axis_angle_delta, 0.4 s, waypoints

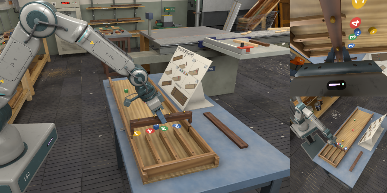R 656 143 959, 42 11 -90, -26 97 0, 24. Base. Camera 604 -629 1419, -2 91 -42, 100 0 -3

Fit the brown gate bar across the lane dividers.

position: -0.1 0.0 -0.7; rotation: 0.50 0.31 0.81 0.4; gripper: 0.0
base: 0.0 0.0 0.0
